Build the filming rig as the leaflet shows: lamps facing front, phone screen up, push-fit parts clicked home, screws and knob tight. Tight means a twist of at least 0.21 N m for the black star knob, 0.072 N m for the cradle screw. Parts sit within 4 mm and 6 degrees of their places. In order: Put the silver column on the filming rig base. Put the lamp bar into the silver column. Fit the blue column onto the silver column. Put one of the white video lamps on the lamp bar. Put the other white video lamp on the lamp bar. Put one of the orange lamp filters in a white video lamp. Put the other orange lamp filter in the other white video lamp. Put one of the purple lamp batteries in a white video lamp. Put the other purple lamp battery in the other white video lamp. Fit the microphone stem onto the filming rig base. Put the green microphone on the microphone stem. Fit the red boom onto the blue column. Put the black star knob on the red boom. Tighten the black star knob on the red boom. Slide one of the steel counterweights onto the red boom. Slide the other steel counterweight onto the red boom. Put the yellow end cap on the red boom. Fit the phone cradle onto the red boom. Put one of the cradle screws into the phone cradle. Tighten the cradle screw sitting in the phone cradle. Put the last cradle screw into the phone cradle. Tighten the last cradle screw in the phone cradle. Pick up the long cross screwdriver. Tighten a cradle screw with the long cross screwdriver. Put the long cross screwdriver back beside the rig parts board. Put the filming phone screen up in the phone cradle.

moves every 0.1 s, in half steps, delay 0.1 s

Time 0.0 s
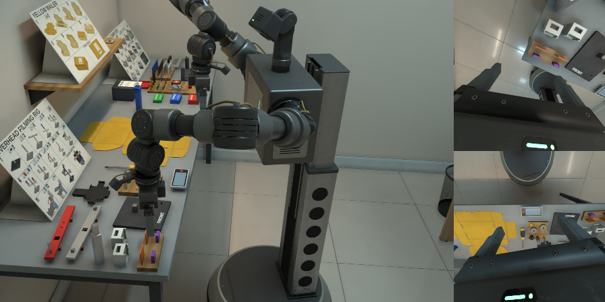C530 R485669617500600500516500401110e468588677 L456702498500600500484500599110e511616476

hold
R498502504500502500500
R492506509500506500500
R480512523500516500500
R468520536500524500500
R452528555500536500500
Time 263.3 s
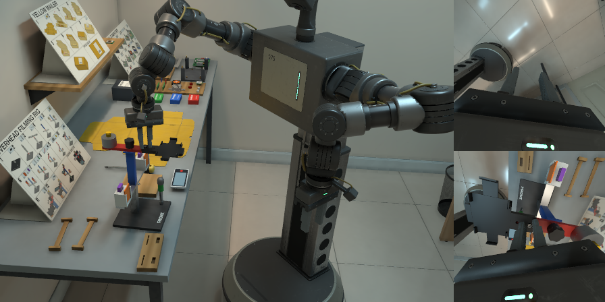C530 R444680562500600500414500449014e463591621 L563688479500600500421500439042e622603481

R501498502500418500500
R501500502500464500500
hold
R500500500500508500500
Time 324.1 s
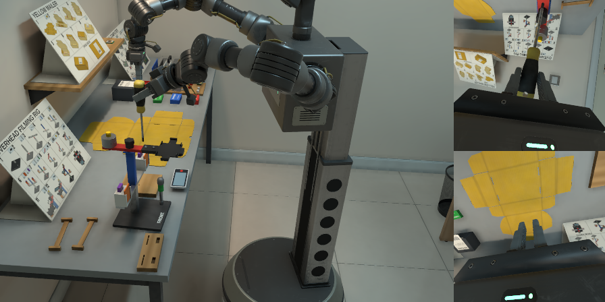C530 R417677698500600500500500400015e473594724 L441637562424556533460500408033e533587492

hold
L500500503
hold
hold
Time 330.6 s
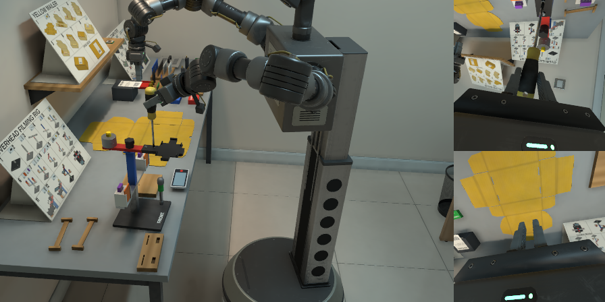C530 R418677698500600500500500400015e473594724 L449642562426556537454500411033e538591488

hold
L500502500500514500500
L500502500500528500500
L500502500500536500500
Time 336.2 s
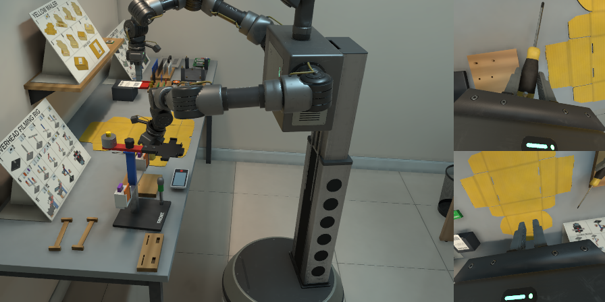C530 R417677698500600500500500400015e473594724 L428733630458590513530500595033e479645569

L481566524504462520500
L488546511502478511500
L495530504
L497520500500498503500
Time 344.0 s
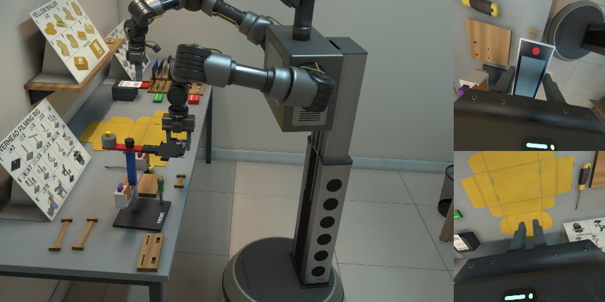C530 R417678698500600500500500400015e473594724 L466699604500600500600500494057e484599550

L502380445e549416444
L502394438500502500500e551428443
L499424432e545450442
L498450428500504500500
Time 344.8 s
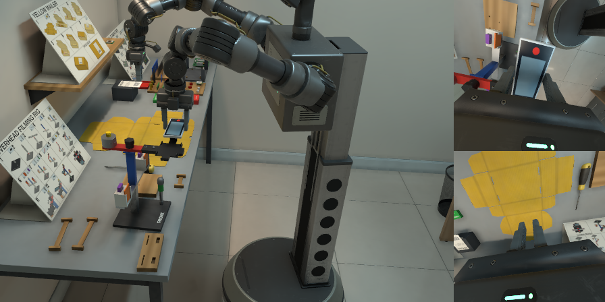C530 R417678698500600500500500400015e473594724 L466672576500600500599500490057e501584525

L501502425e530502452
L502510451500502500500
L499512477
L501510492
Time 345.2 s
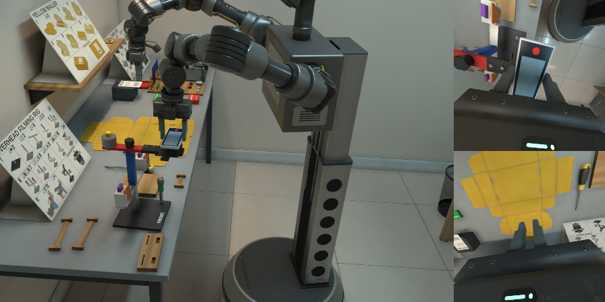C530 R418677698500600500500500400015e473594724 L466673562500600501599500488057e505585517

L499506498
hold
hold
hold
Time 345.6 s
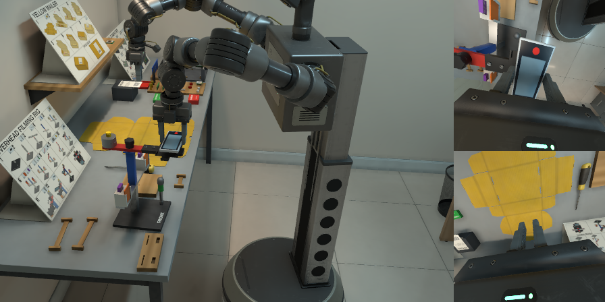C530 R417677698500600500500500400015e473594724 L466675562500600501599500488057e505586517

hold
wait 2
L495504497
L486508493
L483514493
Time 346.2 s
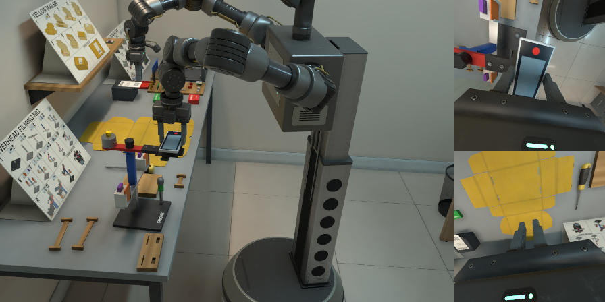C530 R418677698500600500500500400015e473594724 L465675561500600501599500488057e505587517

L485516495
L492514497
L497510500
L501508502
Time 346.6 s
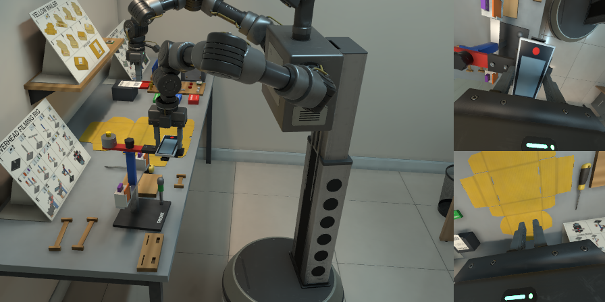C530 R417678698500600500500500400015e473594724 L463678560500600500599500488057e503589517

L503506500
L501504502
L500502500
hold
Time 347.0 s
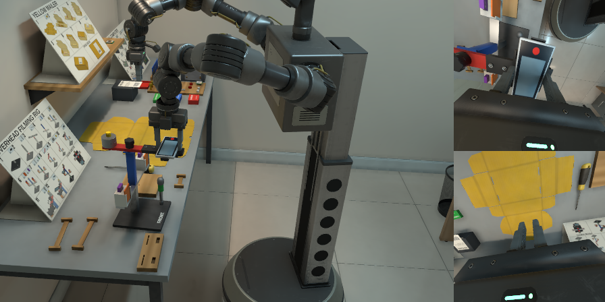C530 R417678698500600500500500400015e473594724 L463680560500600500599500488057e503589517

hold
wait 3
L500502500
L500504500
hold
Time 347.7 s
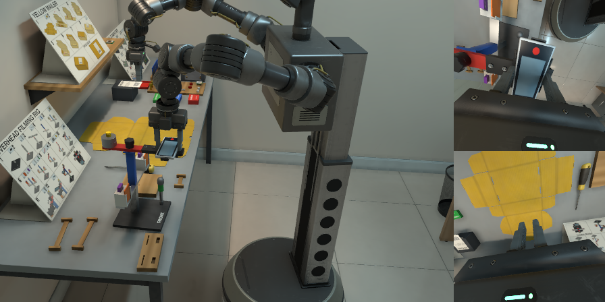C530 R417678698500600500500500400015e473594724 L463680560500600500599500488057e503590517

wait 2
L501500502500502500510
L501500502500502500506
hold
L500500500
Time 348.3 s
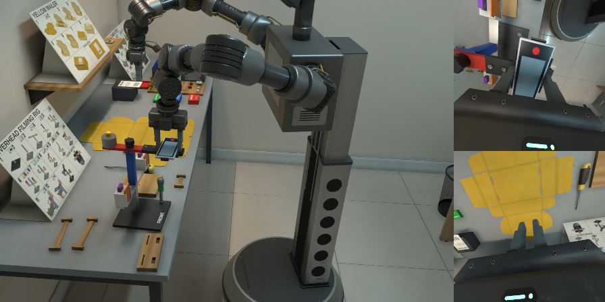C530 R417677698500600500500500400015e473594724 L463680560500600500599500487067e502590517

hold
hold
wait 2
L500490500
L500478497
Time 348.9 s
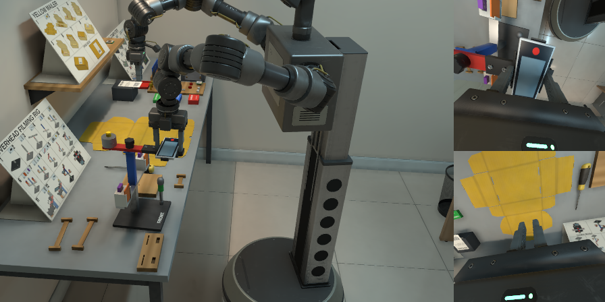C530 R417678698500600500500500400015e473594724 L463680560500600500599500487063e503590517

L502464487
L506456471
L510456438e542476466
L512464410e553482451
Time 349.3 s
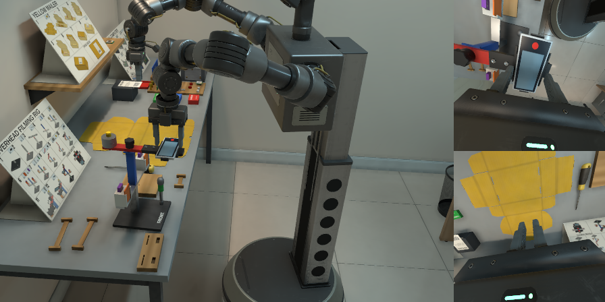C530 R417678698500600500500500400015e473594724 L463673557500600500599500487063e508586514

L515468386e562488441
L517468376e565492441
L517470385
L514474400
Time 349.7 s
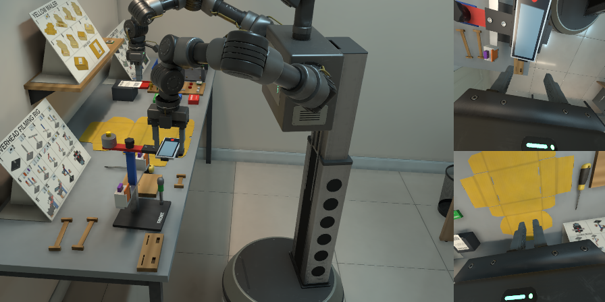C530 R417677698500600500500500400015e473594724 L466667535500600501599500487063e520584503

L509480428
L505484451
L502492472
L501494486
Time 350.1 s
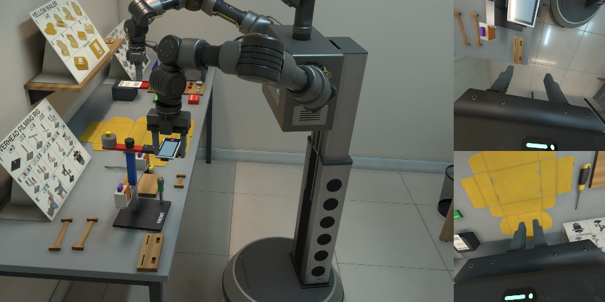C530 R418677698500600500500500400015e473594724 L468663522500600501599500487063e525584499

L500498494
hold
hold
hold
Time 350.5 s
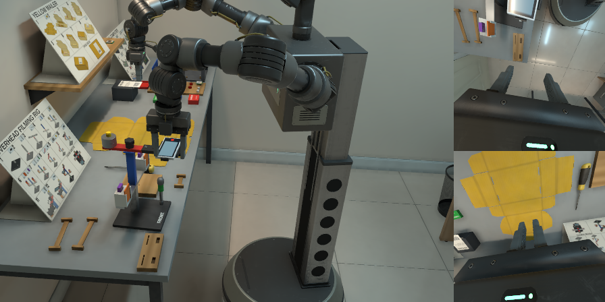C530 R418677698500600500500500400015e473594724 L468663521500600500599500487063e525584499

hold
hold
hold
hold
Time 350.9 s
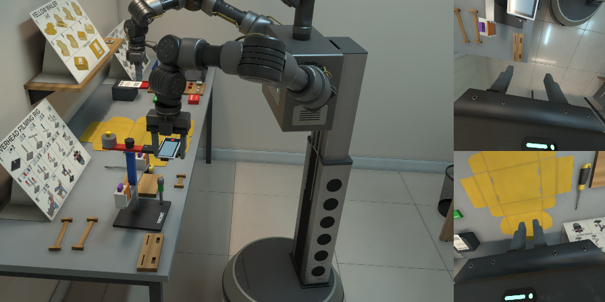C530 R417677698500600500500500400015e473594724 L468663521500600500599500487063e525584499

hold
hold
hold
hold
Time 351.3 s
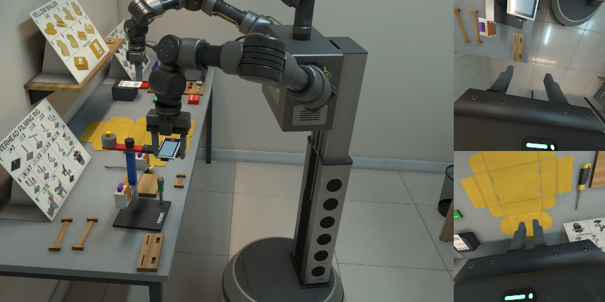C530 R417677698500600500500500400015e473594724 L468663521500600500599500487063e525584499

done
